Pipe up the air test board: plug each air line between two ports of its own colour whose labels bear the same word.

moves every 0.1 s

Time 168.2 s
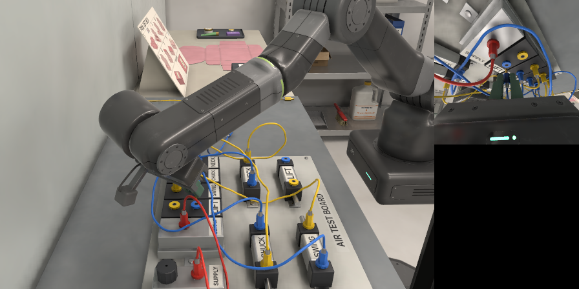C527 R490605408533582548417500556012e548524420

hold
hold
R501499502
R501499503
hold
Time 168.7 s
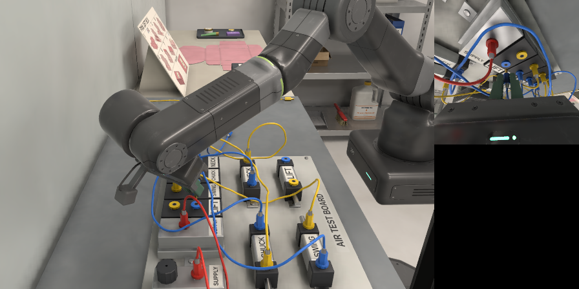C527 R490605408533582548418500557012e548524420

hold
R501500501
R500503501501500498500
R500506500503500497500
R501507500
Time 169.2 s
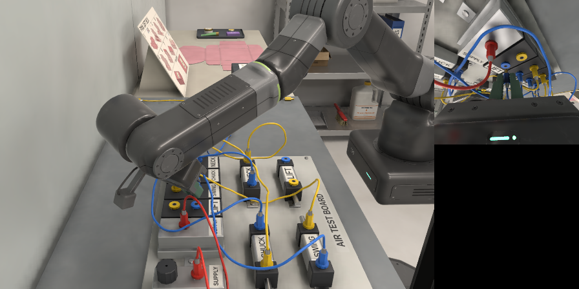C527 R490607408534580549418501557012e546527419

R501506500
R501504502
R501503502
R501502501
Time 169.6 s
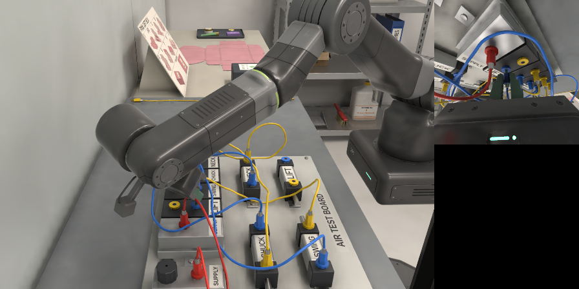C527 R490609408535580550417501556013e546528419

hold
hold
hold
R501504501
R501508501
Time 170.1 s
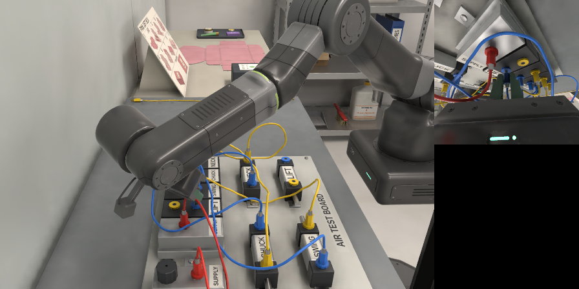C527 R490610408535579550418500557013e546529419

R501512501
R501514501
R501511501
R501511501
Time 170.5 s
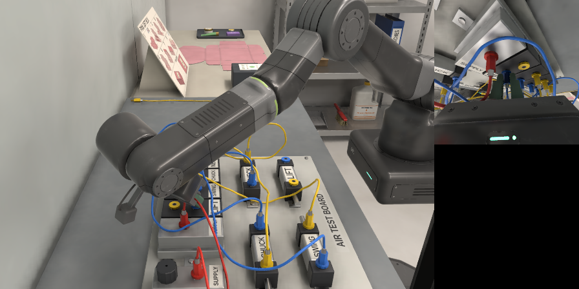C527 R490611408535579551418500557012e545531418

hold
hold
R501505501
R501500501
R501498501
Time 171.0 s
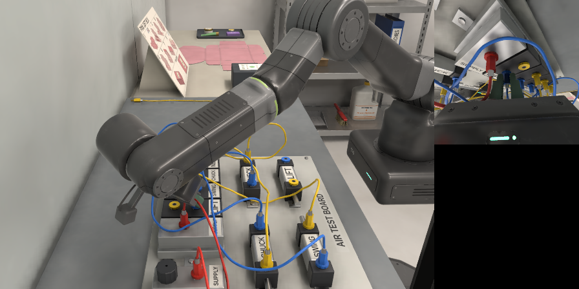C527 R490611408535579551418500557013e545530418

hold
hold
R501498501499500500515
hold
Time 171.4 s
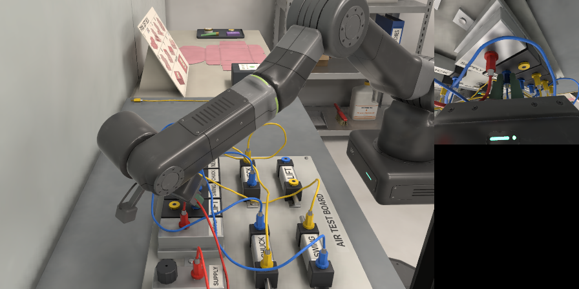C527 R490611408535579550417501556012e546529418

hold
hold
hold
hold
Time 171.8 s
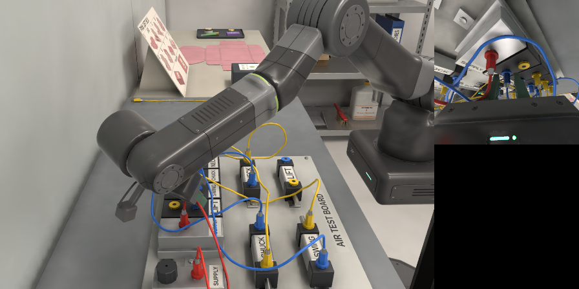C527 R490611408535579550417501556027e546529419

R498493497499499501500
R493482490497497504500
R491466486494491504500
R491451486491481501500
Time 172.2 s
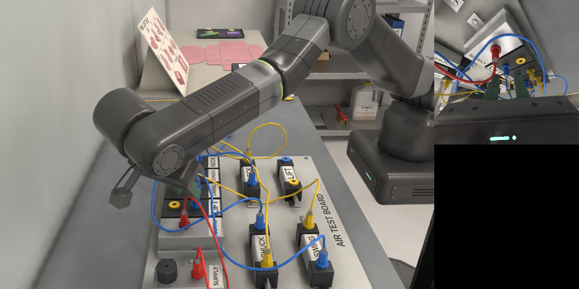C527 R487601403527584547412501548027e548526418

R493441490489473498500
R498438497489468495500
R501438508490467492500
R504441517490467489500
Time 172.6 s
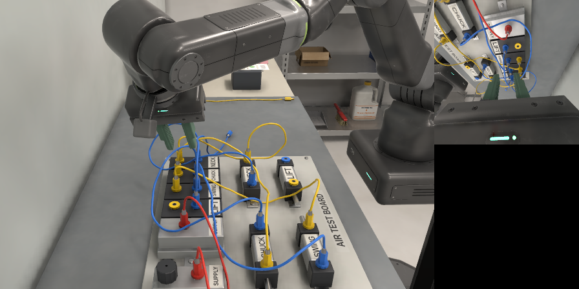C527 R486575403514589543401514502027e556511423

R505454529491468486500
R508472542493469483500
R509489553495470480500
R510500560495471478500
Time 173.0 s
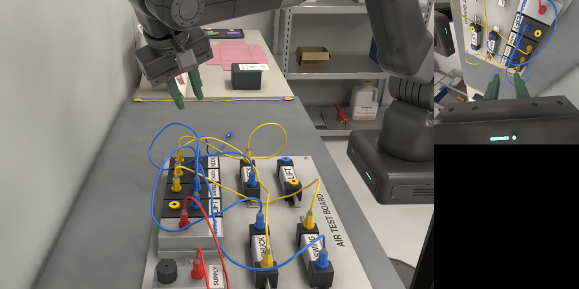C527 R489565422518589541418537456027e561498435

R511509563496472478500
R513515563496472478500
R514520562497472477500
R513524562497473477500
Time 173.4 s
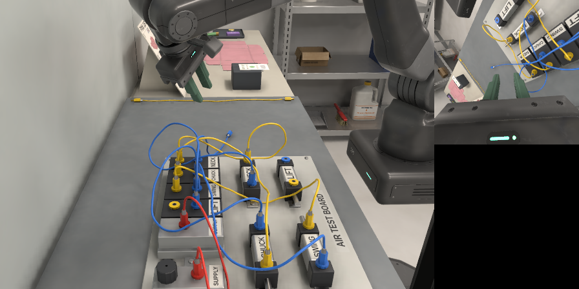C527 R494572449530584546459555427027e560493446

R513527561497473477500
R514528560496473477500
R514530558496472477500
R513531556496472477500
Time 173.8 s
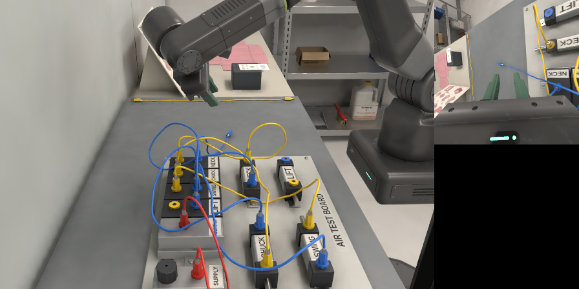C527 R499585475537575555510555417027e556494454

R513532553496472477500
R513532550496472477500
R512532547496472477500
R511532544495472476500
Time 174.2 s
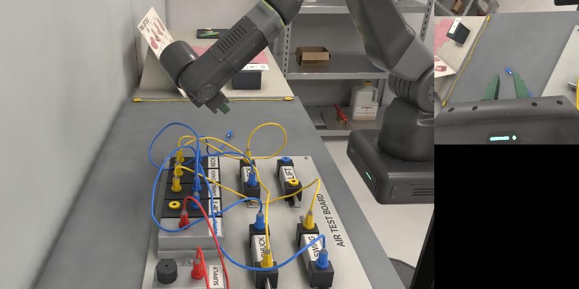C527 R504599496537565566560538429027e550497460

R510532540495473477500
R510531534496475479500
R508528527497478481500
R506526520497482484500
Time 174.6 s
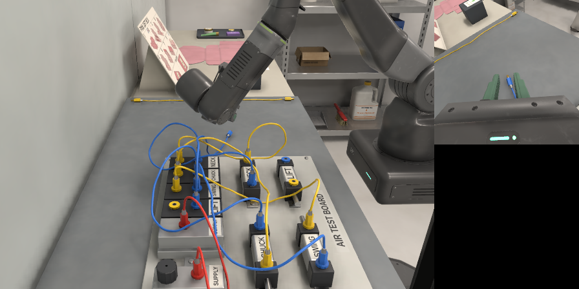C527 R508612510532559574588510454027e543503464

R505522514498487489500
R504517509498491493500
R503511505499495496500
hold
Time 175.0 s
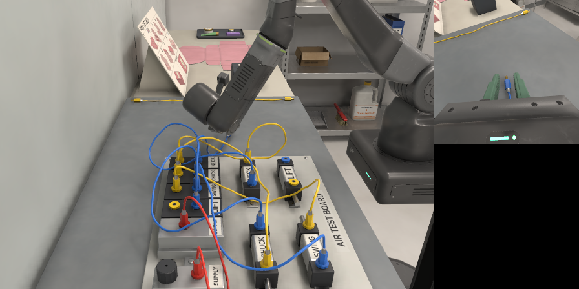C527 R509619513529557577594500465027e539507465

hold
R500499500500500500500
hold
R501499500
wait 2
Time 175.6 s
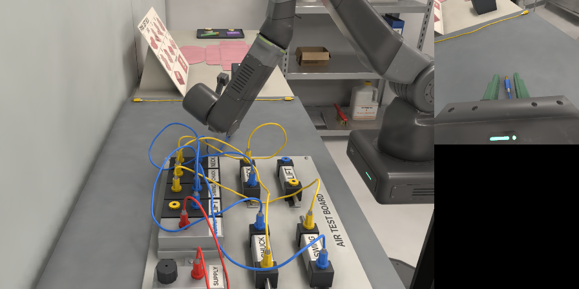C527 R509619513529557577594500465027e539508465

R501499499
hold
hold
hold
R501508500500502500500
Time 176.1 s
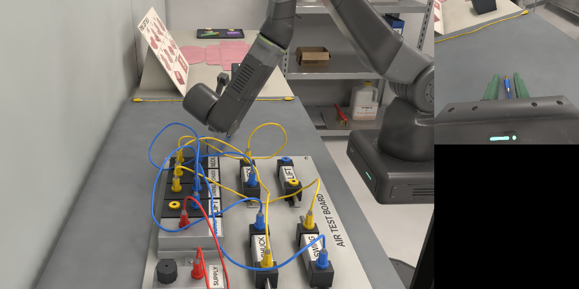C527 R509619513529557577594500465027e539507465

R501516500500504500500
R501518501
R501514501499502500500
R501508500
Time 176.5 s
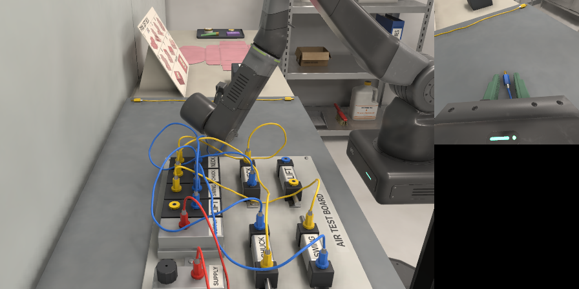C527 R509626513532557575592500461027e535513465

R501503500500500501473
R501501500
R501500500500500500500
hold
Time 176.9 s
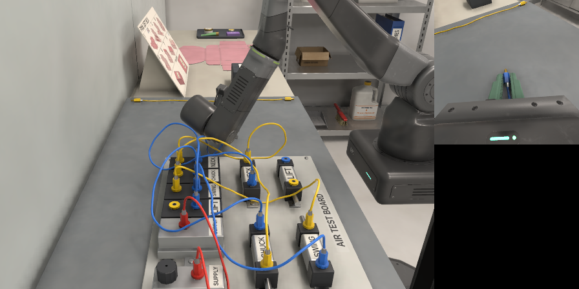C527 R509627513532558575592500461013e535513465

hold
hold
R501498500500500501500
R501487499500502505500
R502473497500505510500
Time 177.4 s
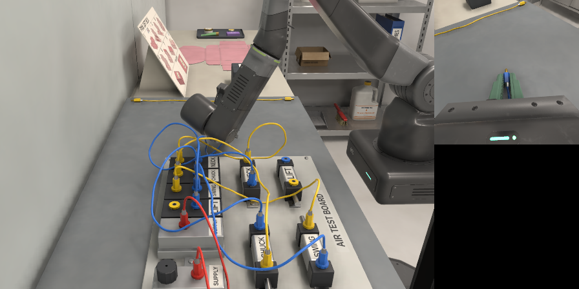C527 R509625513532558575591503459013e536511465

R505463493499510518500
R508458488498514524500
R511457483497516528500
R514459479497517530500
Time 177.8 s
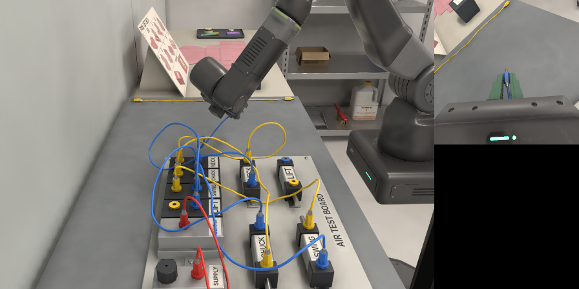C527 R512608508523570568577530443013e553494466

R516461475496517530500
R517463472496517529500
R518466469495517529500
R520470467494517529500
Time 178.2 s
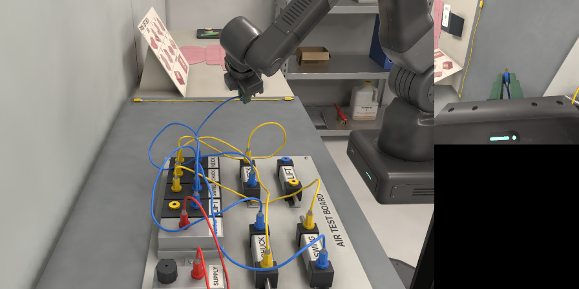C527 R519592496505580560541553425013e577478466

R522474464493517529500
R523479462493517529500
R524486460491518529500
R524493459489518528500
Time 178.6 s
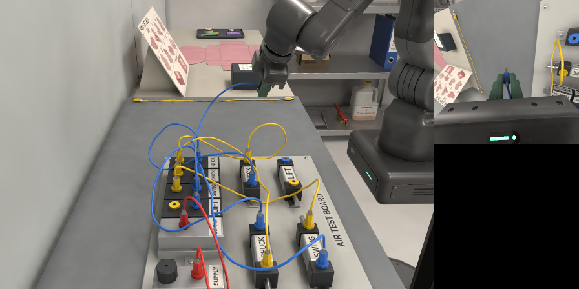C527 R529583480483584552496552415013e601470468

R524502459488517526500
R523510460487517525500
R520518465486517523500
R517525470486516520500
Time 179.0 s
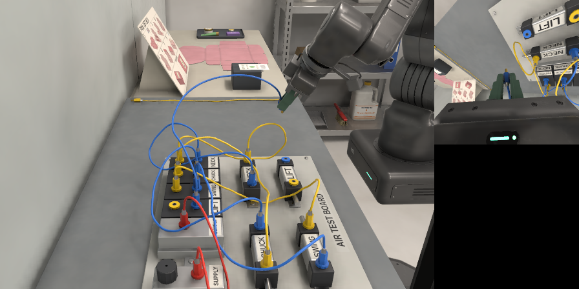C527 R539586463463582543458527413013e610468468

R512531478488515516500
R507533486489514513500
R502534494491511508500
R500531499493509504500
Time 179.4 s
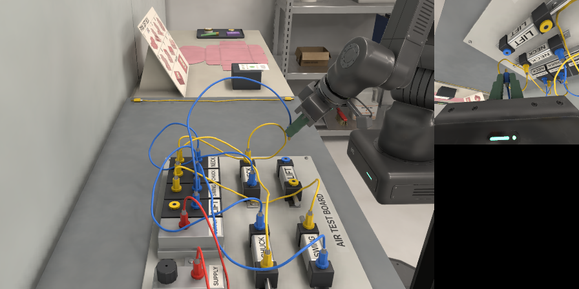C527 R542600456455581539438503422013e601471457

R499524501496506501500
R499516502498504500500
R499508502
hold
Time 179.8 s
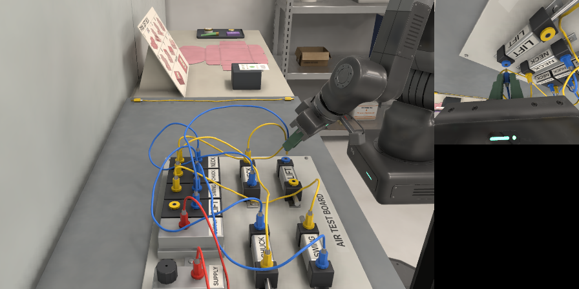C527 R541607456457582539433500426013e594475452

hold
hold
hold
hold
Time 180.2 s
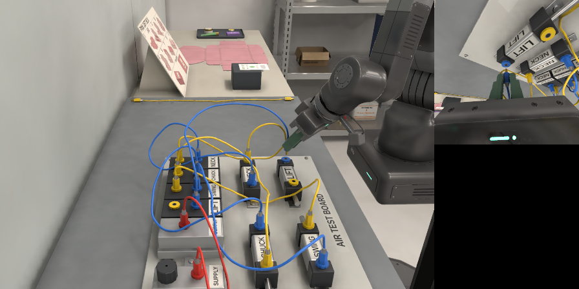C527 R541607456457582539433500426013e593475452

R499500501
R498500501
hold
hold
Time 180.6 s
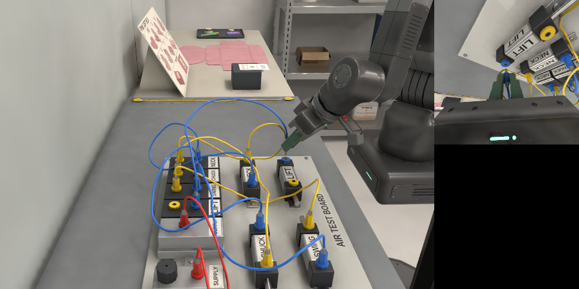C527 R541607457457582539433500426013e593475452

hold
hold
hold
hold
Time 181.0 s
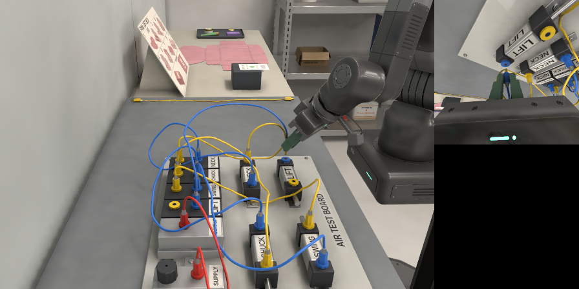C527 R541607457457582539433500426013e593475452

hold
R501503500
R502507500
R501509501
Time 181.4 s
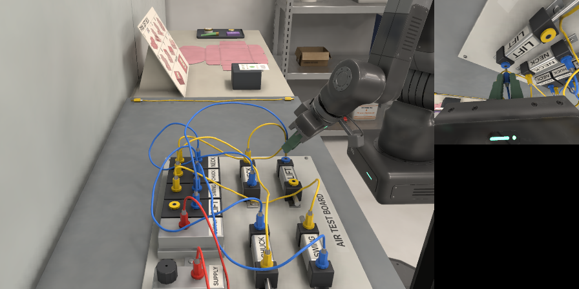C527 R541609456457582539433500426013e592476450

R501509501
R500509501
R500510501
R500513501
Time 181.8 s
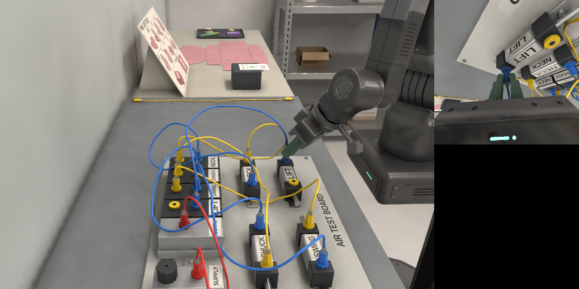C527 R541612457457581539433500426013e588478448

R500515501
R500512500
hold
hold
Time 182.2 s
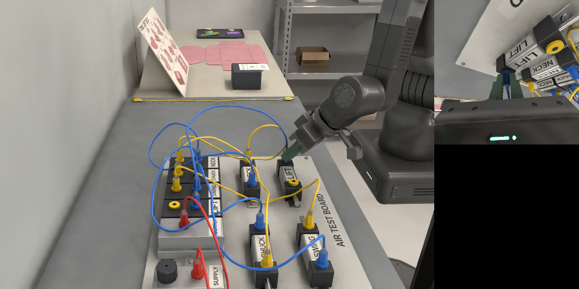C527 R541614457456580540433500426013e585480445

R500508501
hold
hold
R500503500
R501500500
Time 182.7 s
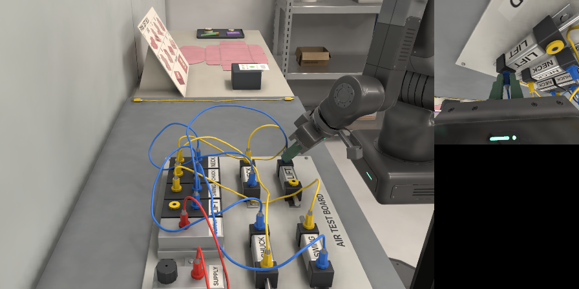C527 R541614457456581539433500426013e585479446

R501499500498500498500
hold
hold
R501499500500500500515
hold
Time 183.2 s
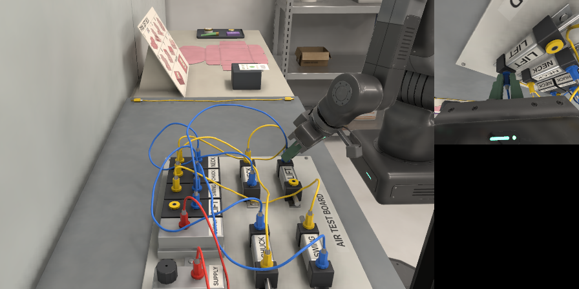C527 R541614457457582539433500426013e585479447

hold
hold
hold
R500500501
R501498500
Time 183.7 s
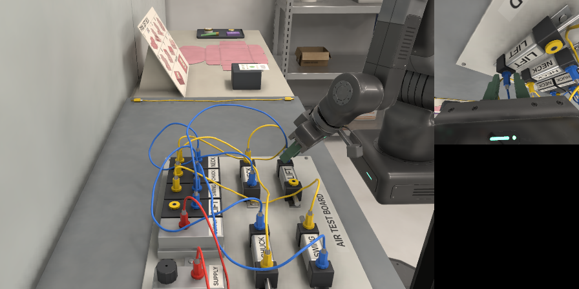C527 R541614456457582538433500426028e586479447

R506489496499499501500
R511478493499497501500
R516467499501497498500
R517463509504499493500
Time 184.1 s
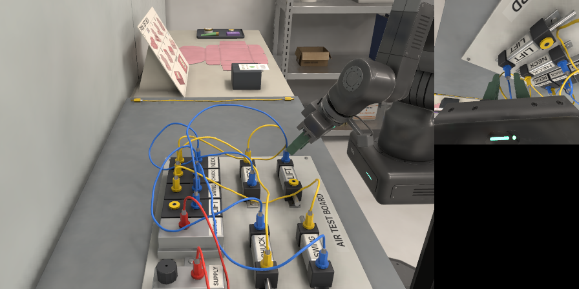C527 R545606455457582537435500424028e598473453

R513467526506501485500
R508473543507502479500
R504478555505502476500
R503480560503501476500
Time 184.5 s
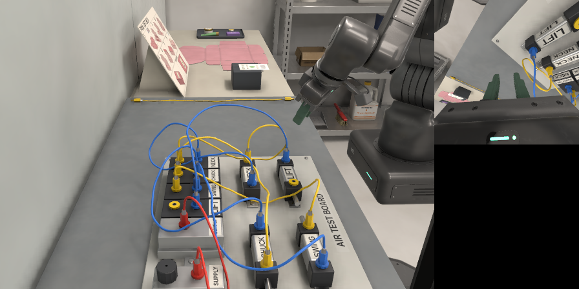C527 R549593471480588544438523425028e610468469

R504483562501500476500
R504486563500499476500
R504490564498498477500
R505494565496498478500
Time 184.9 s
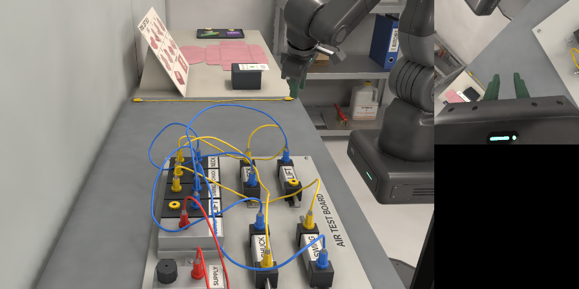C527 R551587497511590542451542423028e608468475

R506498565494498479500
R506502565493497479500
R506507564492496480500
R506511564491495480500
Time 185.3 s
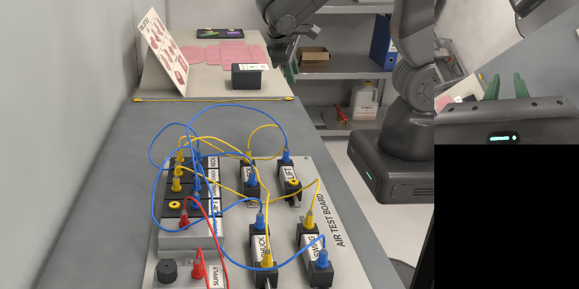C527 R553588524536588532468544416028e593471483

R506514563489495481500
R506518562488495482500
R507521560488495482500
R508524559487495482500
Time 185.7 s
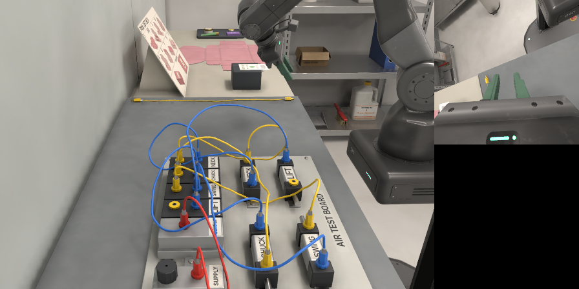C527 R555595549557580520485534407028e573481500

R508527558486494483500
R509529555486494484500
R509529550487494485500
R509529543487495486500
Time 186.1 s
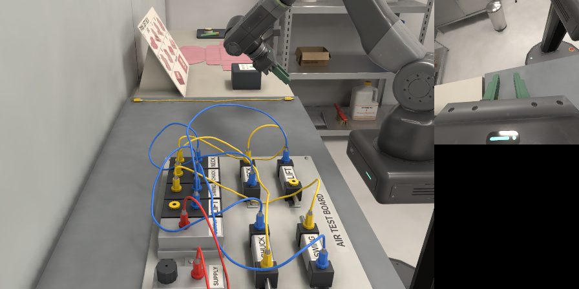C527 R558607572573568509499514401028e558499521

R509528532489496489500
R508526523492497492500
R507520513495498494500
R505514506
